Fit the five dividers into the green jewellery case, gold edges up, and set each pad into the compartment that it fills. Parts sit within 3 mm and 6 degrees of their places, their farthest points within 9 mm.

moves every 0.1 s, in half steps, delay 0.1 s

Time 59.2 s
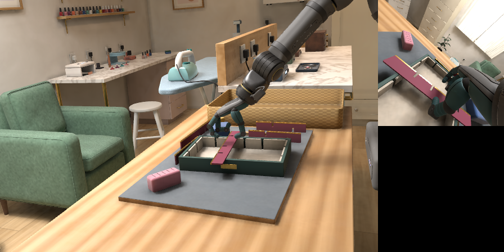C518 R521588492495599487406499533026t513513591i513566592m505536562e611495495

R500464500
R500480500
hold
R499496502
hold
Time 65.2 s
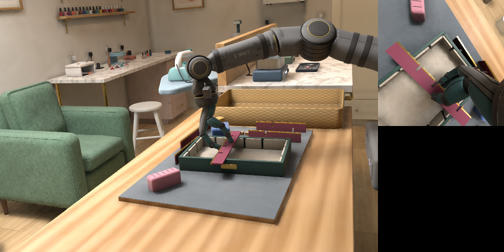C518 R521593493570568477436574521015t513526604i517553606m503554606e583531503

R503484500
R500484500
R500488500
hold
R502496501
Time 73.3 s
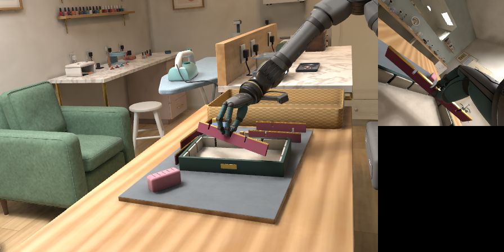C518 R521582484464589471430454445000t513532604i518544605m503545604e617505517

R499502494502480497500
R499502494502480497500
R499502494504480495500
R498500496505480494500
R498500496508482493500
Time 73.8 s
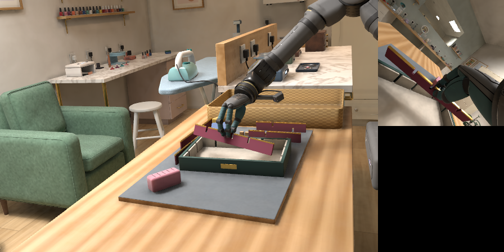C518 R521583483470590468438456435000t513532604i518544605m503545604e613505515

R498502496509482492500
R498502493510480493500
R498502493512480491500
R498502493513480490500
R498502493514482491500
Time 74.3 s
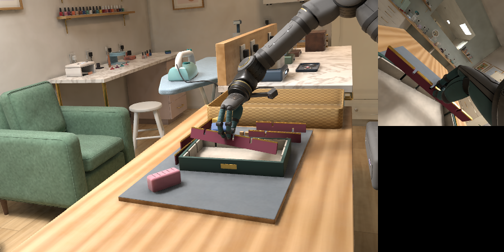C518 R521583482480593471445464424000t513532604i518544605m503545604e608506512

R498502493516482489500
R498500493517480490500
R498500493518480489500
R498502493521480488500
R498502493521482488500
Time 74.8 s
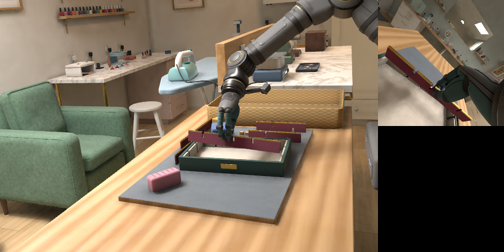C518 R521584480490597480454477414000t513532604i518544605m503545604e603506508

R498502493520484490500
R499500494516488492500
R500500497512492494500
R500500500507494498500
R500500500
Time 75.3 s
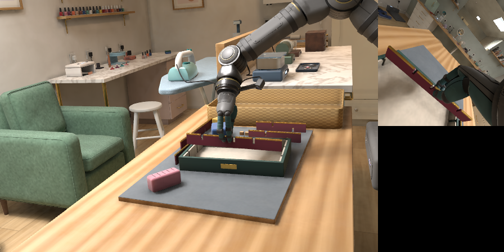C518 R521584479498600491462491408000t513532604i518544605m503545604e599506503

hold
hold
R500504500
R500508500
R502512501497500500500
R502512501
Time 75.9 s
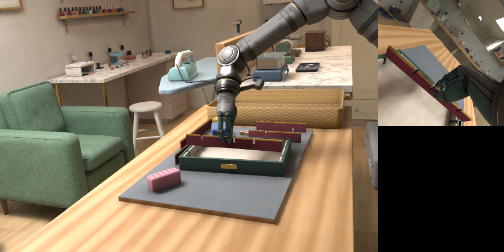C518 R521585479498600492463492408000t513532604i518544605m503545604e599507503

R502512501
R500512500
R500512500500500497500
R500512500498500496500
R499512502499500494500
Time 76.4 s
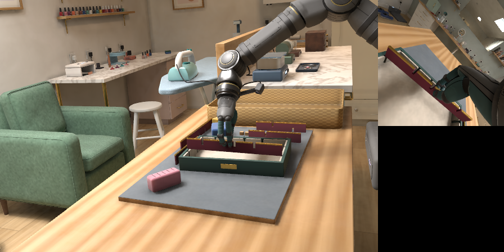C518 R521588479498600491463491408000t513532604i518544605m503545604e598508504

R499512502498500496500
R499510502
R500510500
hold
hold
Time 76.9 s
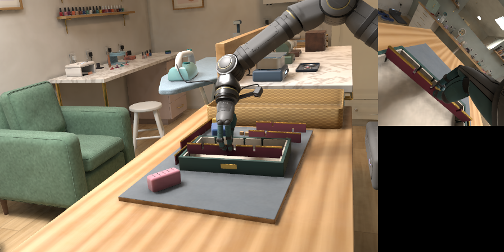C518 R521590479501599490463491408000t513532604i518544605m503545604e596510504

hold
R500500503
hold
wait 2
R500506500
R500516500
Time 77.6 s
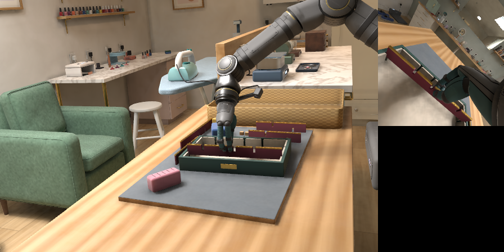C518 R521591479500599490463491408000t513532604i518544605m503545604e596510504

R500524500
R500526500
R502520501
R502514501
R502508501
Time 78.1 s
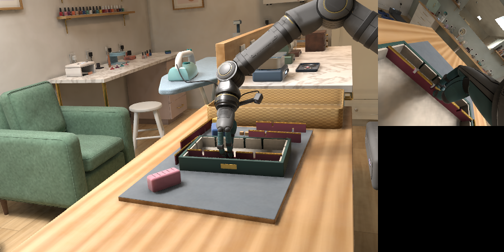C518 R521595479500599490463491408000t513532604i518544605m503545604e595512505

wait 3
R499502502t501505499i500497499m500499500
Rt501500500i500499500m500499500
Rt500499500i500501500m500501500
R500498500t500498500i500502500m500502500
R500486500t500498500i500503500m500503500
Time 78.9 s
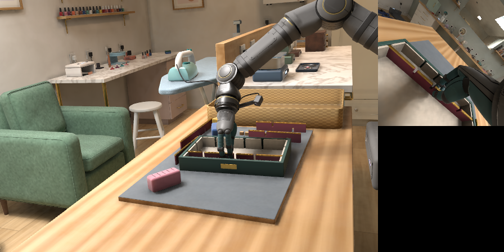C518 R521596479500599490463491408002t513531604i519545606m503546605e595513505

R502470501501502498500t500497500i500503500m500503500
R510454510499502494500t500495500i500507500m500505500
R522444521497500488500t499497500
R542448541494500478500m500504500
R562458561491500468500i499502499
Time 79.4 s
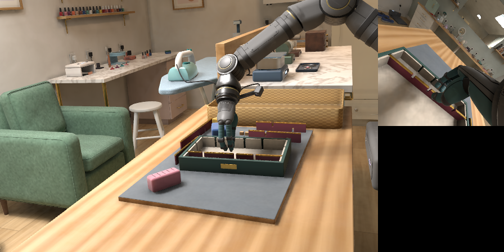C518 R523589481504599489462491408013t513526604i519552606m503552605e597510504

R578472576487500460500t500499500
R588482586486500455500i499500500
R593492589484502451500
R595502590484502451500
R595512590483502450500
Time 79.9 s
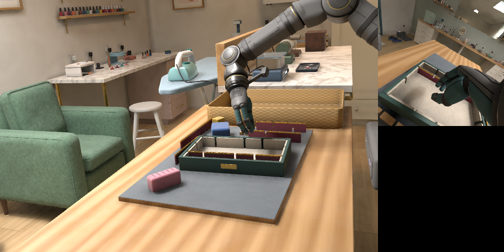C518 R539584496531593481459495409015t513526604i517553605m503553605e600509508

R593520589484502451500
R590530587486502452500
R584534578485502456500
R566532562488502466500
R548524543491502476500
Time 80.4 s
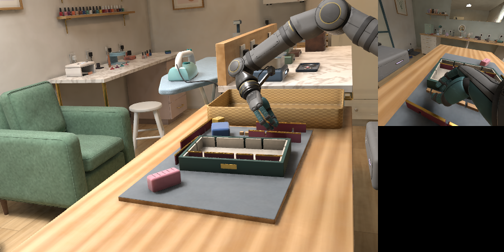C518 R559588513559575470456499410015t513526604i517553605m503553605e600517517

R527514525
hold
R503502502
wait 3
R501506498
R504514498
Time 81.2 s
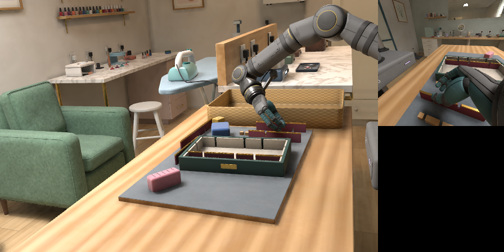C518 R563591518564570468456500410015t513526604i517553605m503553605e600522520

R508528496
R511536496
R511536496
R508530496
R505518496
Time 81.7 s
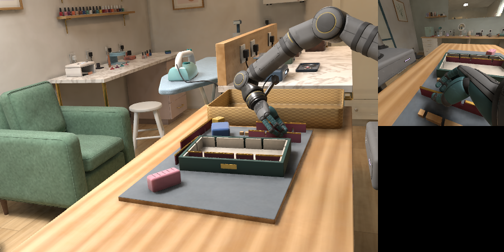C518 R565596517564569468456500410015t513526604i517553605m503553605e600524521

hold
hold
hold
Rt500502500i500497500m500498500
Rt500504500i500494500m500496500
Rt500504500
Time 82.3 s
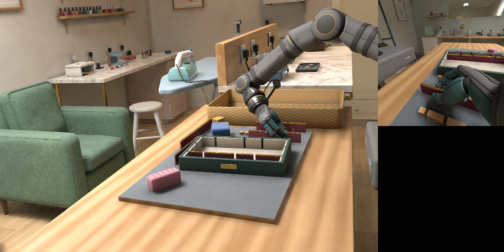C518 R565598516564570468456500410013t513526604i517552606m503552605e600524521

Rt500504500i500494499m500496500
Rt500504500i500494499m500496500
Rt500504500i500495500m500496500
Rt500502500i500496500m500496500
Rt500499500i500501500m500496500
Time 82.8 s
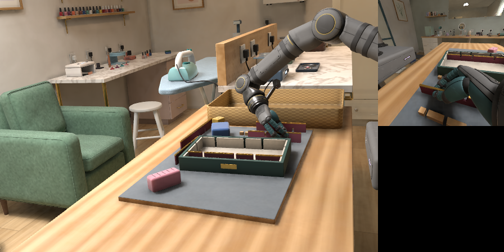C518 R565598516564570468456500410002t513531605i518545606m503547605e600524521

Rt500503499i500497499m501500500
R502500501t501508497i500495498m500500499
Rt501512496i499492497m500499499
Rt501512496i499492497m500498499
Rm500497498
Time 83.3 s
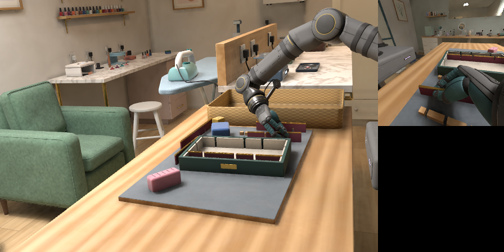C518 R566598516564570468456500410000t513532604i518543605m503546605e600524521

hold
hold
Rt502510497i500494498
hold
hold
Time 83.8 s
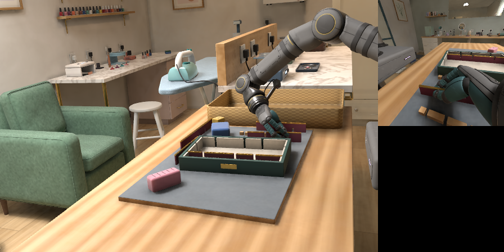C518 R566598516564570468456500410000t513532604i518544606m503546604e600524521

Ri499493497
hold
hold
hold
hold
hold
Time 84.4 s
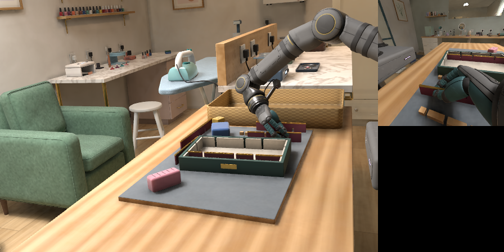C518 R566598516564570468456500410000t513533604i518544606m503546604e600524521

R500488500
R500474500
R500452500
R500438500501500498500
R500438500
R500450500
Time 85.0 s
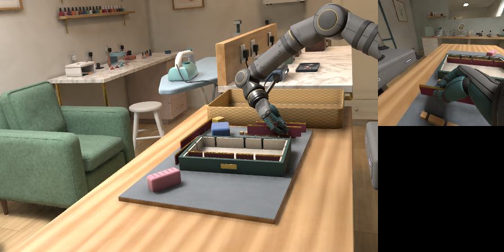C518 R565592516564570468456500410000t513533604i518544606m503546604e601521520

R500468500
hold
hold
hold
hold
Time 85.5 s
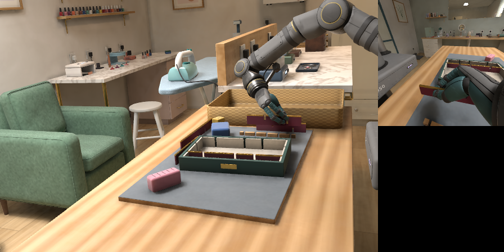C518 R566586516565569468456501410000t513533604i518544606m503546604e602517519

R494498498500504500500
R486496495500510500500
R471490489498522499500
R459486485498532499500
R448482479498540499500
R441482476498546499500
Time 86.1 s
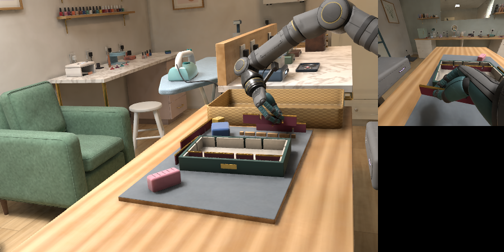C518 R561584514561569460445500416000t513533604i518544606m503546604e602517519

R439482472497550500500
R436486472497550500500
R437488471497550500500
R436490472498550499500
R437490471498552499500
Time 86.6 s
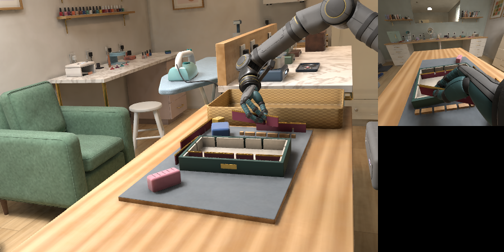C518 R548581508544568441420500439000t513533604i518544606m503546604e604514517

R439492472498552499500
R439494472497550500500
R439498472497550500500
R437500471499550502500
R438502469499550502500
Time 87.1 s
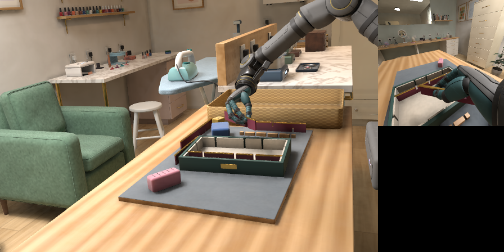C518 R534580501521566428404500471000t513533604i518544606m503546604e606509514

R438504469499550502500
R438506469497550500500
R438508469497550500500
R438510469497550500500
R438512469499550502500
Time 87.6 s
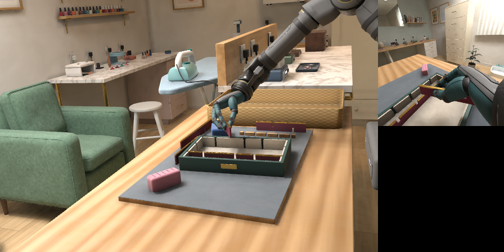C518 R520581495495565424400499506000t513533604i518544606m503546604e607505511

R439514468499550502500e492496487
R441516469499548502500e490502490
R447516471499544502500
R459514477500536500500
R474510485500526500500
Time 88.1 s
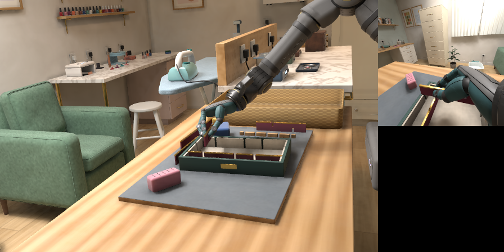C518 R507584488470564430408498538000t513533604i518544606m503546604e606505508

R486506492
hold
hold
hold
hold
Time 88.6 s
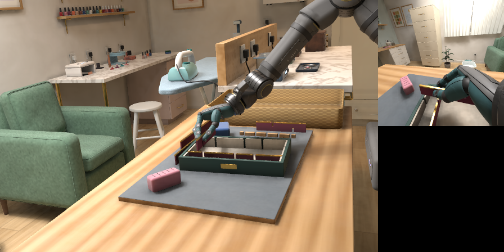C518 R505585487464564433411498546000t513533604i518544606m503546604e604505507

R500502503
R502508504499500502500
R502512504
R502512501
R502512501
R502512501503500500500
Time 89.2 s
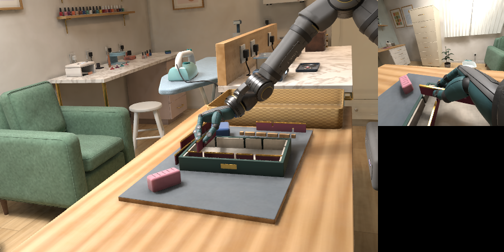C518 R505587487464564432411498546000t513533604i518544606m503546604e603506508

R502512501
R500510500507500498500
R498510499507500498500
R498510499510500497500
R498510499
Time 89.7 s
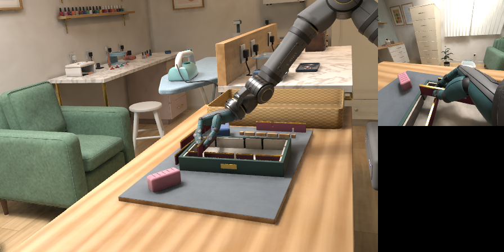C518 R505590487464566434411497546000t513533604i518544606m503546604e602507507

R500508497507500498500
R500506500
hold
hold
hold
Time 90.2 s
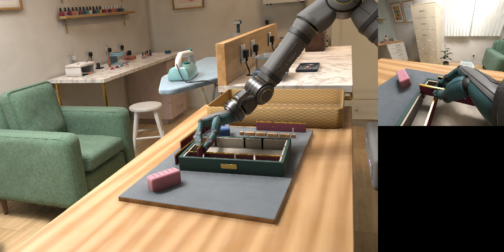C518 R505591487465569437411497546000t513533604i518544606m503546604e601506506

R500504500t501505499i500496499m500499500
Rt499500500i500499500m500499500
Rt500499500i500501500m500501500
R500498500t500498500i500501500m500502500
R500488500t500498500i500502500m500503500
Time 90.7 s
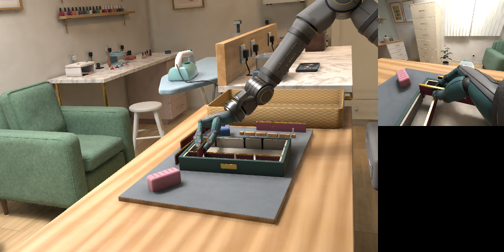C518 R505591487465569437411497546003t513531605i518545606m503547605e601507506

R499474502t500497500i500503500m500503500
R500462503t500495500i500508499m500505500
R501458498498498499500t500496500i500507499
R506464489496498492500e523486509
R509478482494500488500i500502500e520492513
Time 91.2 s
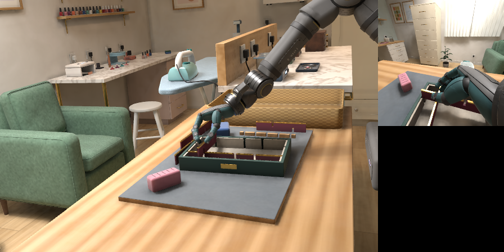C518 R505586487466569436411497545014t513526605i518552605m503552605e603504505

R509488482494500488500e513496512
R508496486494500491500
R504504491
R502512497
R500518500
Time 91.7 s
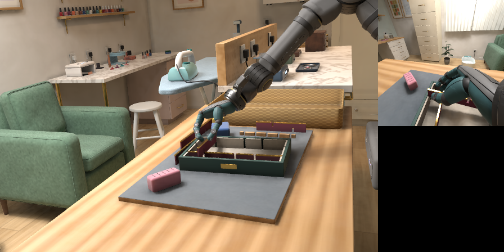C518 R507584484470569434411505545015t513526605i518553605m503553605e606503507

R500522500
R500526503m500501501
R500528503m500503502
R500528503
R499528502m500504502
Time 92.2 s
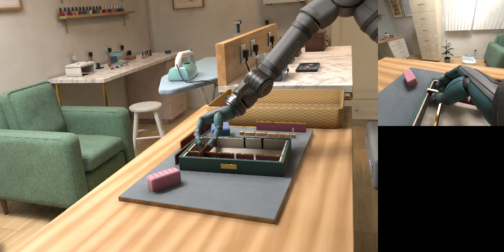C518 R507588483470569434411505545014t513526605i518553605m504551604e604505507

R499524502m500504502
R500520500m500504502
hold
hold
Rm499504503
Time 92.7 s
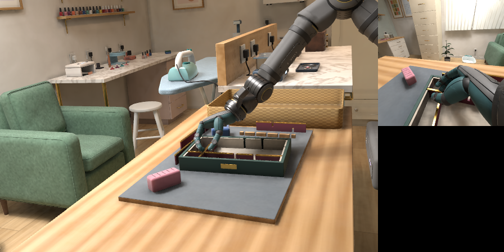C518 R507591483470569434411504545015t513526605i518553605m504552604e602506507

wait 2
R502498501m499505503
R499488502501500496500m498505502
R489472512500500493500m498505502
R474462525500500490500
R451470549499502484500m500499499
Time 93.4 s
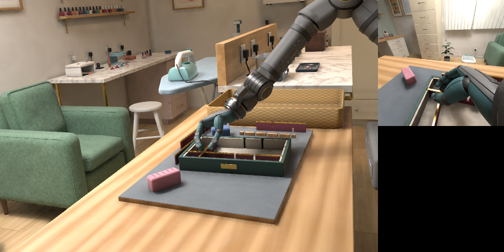C518 R506589484471570434411506545016t513526605i518553605m503556607e603506508

R434486566499502477500m501497498
R425510574500502470500
R427524575500500470500m501498499
R442528562501500476500
R459526545500500483500
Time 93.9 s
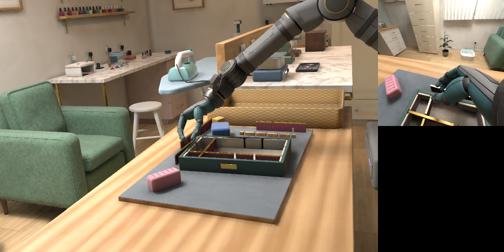C518 R494587495482573434413519545016t513526605i518553605m503554605e592511499

R478514523
R492508511501502496500
hold
hold
hold
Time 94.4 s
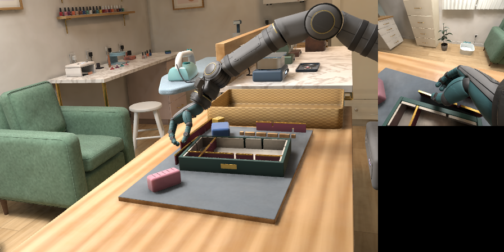C518 R489591501488574434415526545015t513526605i518553605m504554605e586519498

R499502494t500501500i500498500m500498500
R500508490t500504499m500499500
R499512484t500501500m500499500
R500514487
R500516493
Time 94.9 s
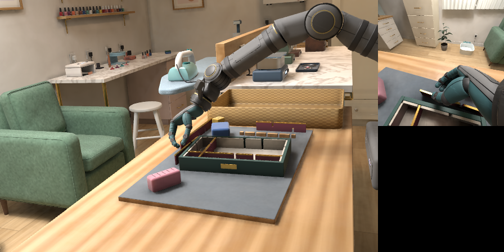C518 R489592499488574434415526545012t513528604i518552605m504552605e586519497

R500516497
R500518500
R500518500
R500514500
R499510502
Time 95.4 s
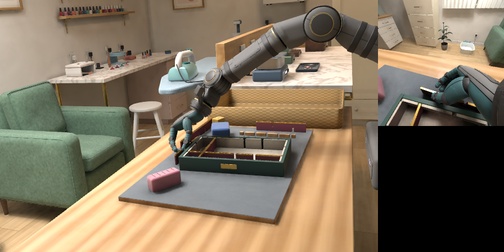C518 R489596498488574434415526545013t513527605i518551605m504552605e585521498

R498508503
R496508505
R496508505
R496506502
hold
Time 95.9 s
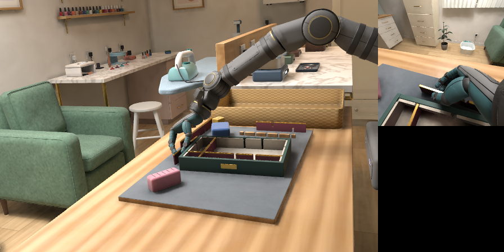C518 R488598499488574434415526545013t513527605i518551605m504552605e584522498

hold
hold
hold
R502500501
hold
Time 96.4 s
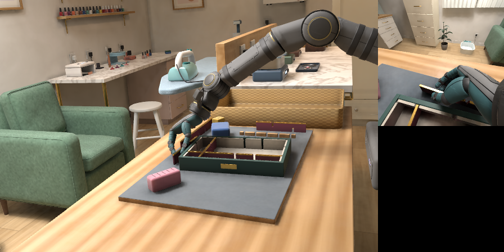C518 R488598499488574434415526545013t513527605i518551605m504552605e584523498

Rt500505500i500495500m500495500
hold
Ri500495500m500495500
Rt500505500i500495500m500495500
Rt499505500i500495500m500495500
Rt499501500m500495500
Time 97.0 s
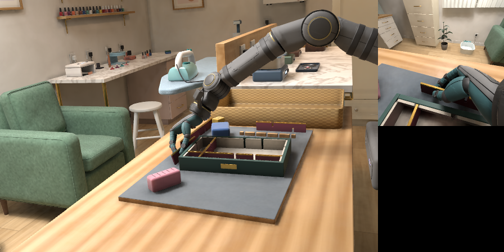C518 R488598499488574434415526545003t513531605i518546606m504547605e584523498

Rt500504498i499497498m500499499
Rt501509496i499495497m500499498
Rt502514495i499494497m500499498
Rm500498498
Rt501511496m500497498
